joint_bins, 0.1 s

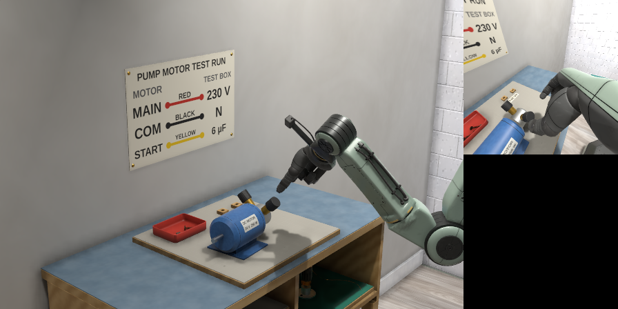R joints -21 14 125 -52 -110 93, 593 15 180, 60 -1 -80, -2 -100 -1, 37, tips 19 17 149, 20 95 150, 8 52 90, -13 48 79. Torso joints 609. Base. Camera 37 1484 751, 42 -86 -30, -90 -44 0

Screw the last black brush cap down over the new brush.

133 131 134 136 128 102 84 128 128 128 128 128 128 128 128 128 128 128 128 128 128 128 128
